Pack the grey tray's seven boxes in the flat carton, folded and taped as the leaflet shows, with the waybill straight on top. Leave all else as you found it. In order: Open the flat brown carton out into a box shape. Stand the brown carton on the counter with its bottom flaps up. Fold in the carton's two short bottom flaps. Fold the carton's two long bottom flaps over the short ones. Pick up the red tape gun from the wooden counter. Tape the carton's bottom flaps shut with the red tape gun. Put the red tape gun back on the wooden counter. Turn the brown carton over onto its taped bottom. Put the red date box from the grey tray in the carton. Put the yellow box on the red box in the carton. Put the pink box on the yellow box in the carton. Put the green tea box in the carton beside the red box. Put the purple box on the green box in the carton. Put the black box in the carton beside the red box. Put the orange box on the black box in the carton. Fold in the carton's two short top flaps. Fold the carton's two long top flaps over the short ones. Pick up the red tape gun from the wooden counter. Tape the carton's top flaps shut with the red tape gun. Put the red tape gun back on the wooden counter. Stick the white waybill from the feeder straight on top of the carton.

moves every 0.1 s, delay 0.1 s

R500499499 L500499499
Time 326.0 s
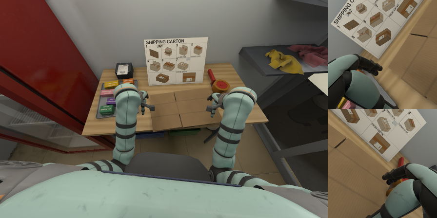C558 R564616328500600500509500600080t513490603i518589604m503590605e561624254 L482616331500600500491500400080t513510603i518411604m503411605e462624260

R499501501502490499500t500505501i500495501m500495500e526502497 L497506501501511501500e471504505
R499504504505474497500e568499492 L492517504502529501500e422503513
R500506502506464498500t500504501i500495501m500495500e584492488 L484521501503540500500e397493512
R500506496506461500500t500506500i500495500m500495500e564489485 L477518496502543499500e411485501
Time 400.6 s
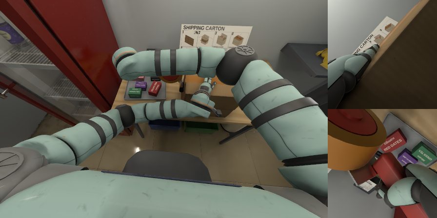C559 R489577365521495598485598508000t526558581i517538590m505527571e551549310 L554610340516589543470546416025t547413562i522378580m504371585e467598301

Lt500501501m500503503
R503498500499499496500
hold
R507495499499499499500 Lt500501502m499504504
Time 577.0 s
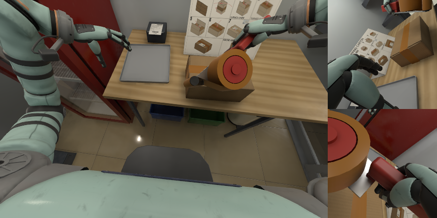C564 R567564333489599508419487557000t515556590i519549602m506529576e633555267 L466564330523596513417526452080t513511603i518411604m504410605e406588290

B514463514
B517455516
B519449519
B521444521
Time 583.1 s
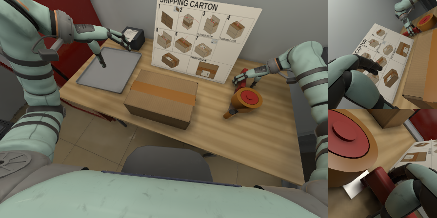C564 R605617341500600500402500519069t513494604i518574605m503577606e625577267 L466564330523597513416526451080t513511603i518411604m504410605e404588290

Rm500498500
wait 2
R500477499t500507500i500495500m500495500 Lt500493501i500510501m500507500
R500454499 Lt500488501i500516501m500512500
R498447498i500495500m500495500 Lt500487501i500515501m500513500
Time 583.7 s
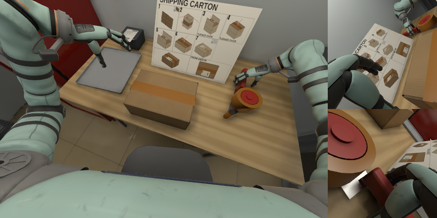C564 R606613342500600500402500519065t513495604i518572605m503573605e625575268 L466564330522597513416526451080t513510603i518413604m504411605e404588289

R496448496500501501500t500506500i500495500m500495500 Lt500489500i500513500m500513500
R489449491500502502500t500506500i500495500m500495500e506482498 Lt500492500i500513500m500513500
R481453485501504503500t500507500i500495500m500495500e509485491 Lt500492500i500512500m500512500
R471461477502507505500t500506500i500495500m500495500e512490482 Lt500489500i500507500m500512500
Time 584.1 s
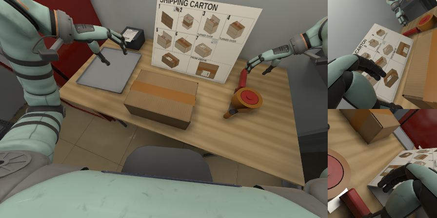C564 R604593341500600501402500520052t513502604i518566605m504567605e629565267 L466564330523597513416526452056t513496605i518429605m504425605e404588289

R463469470502510507500t500506500i500495500m500495500e513495474 Lt500489500i500505500m500510500
R458475467502511508500t500506500i500495500m500495500 Lt500490500i500503500m500504500
R456479465502511509500t500505500i500495500m500495500 Lt500497500m500504500
R456481465503511509500t500505500i500495500m500495500 Lt500496500
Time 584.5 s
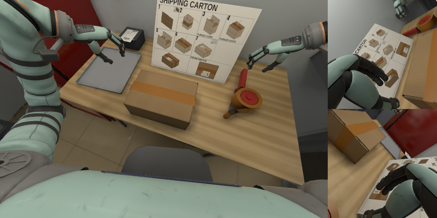C564 R590578330493600505405492532038t513510604i518560605m504561605e635561257 L466564330523597513416526452033t513485605i518439605m504439605e404588289

R455480466503510508500t500505500i500495500m500495500 Lt500497499i500503500
R455480466502510509500t500505500i500495500m500495500 Lt500498500i500501500
R458481467502510508500t500505500i500495500m500495500 Lt500496499i500503499m500501500
R474488479502506505500t500505500i500495500m500495500 Lt500500501i500499500m499500500
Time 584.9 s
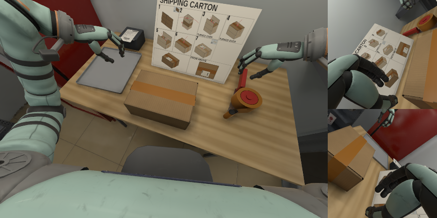C564 R568568314482598512415479548025t513516604i518554605m504554605e639557247 L466564330523597513416526451025t513480604i518442605m504442605e404588290

Rt500505500i500495500m500495500 Lt500501500
R499499499500500502500t500505500i500494500m500495500 Lt500501500
Rt500505500i500494500m500495500
Rt500505500i500494500m500495500
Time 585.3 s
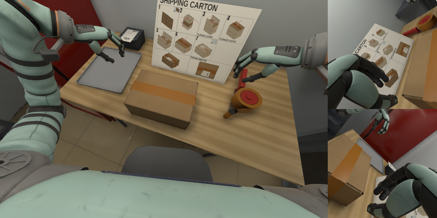C564 R562565309479597514419474552014t513521604i518548606m504549605e639555245 L466564330523597513416526451025t513480605i518442605m503442605e404588290

Rt500505500m500495500
Rt500505500m500496500
Rt499505500
Rt499505500 B500502498
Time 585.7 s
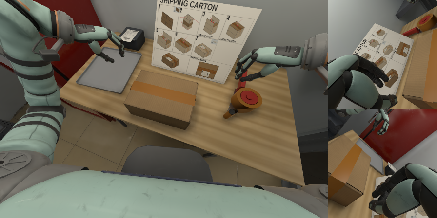C564 R561565309478597514419474552003t513527604i518543606m504543605e639555245 L466564330523597513416526452025t513480604i518442605m503442605e404588290

Rt500505500i500499500 B499511493
Rt500505500 B498524485
Rt500505500 B498537477
Rt500503500 B498547471
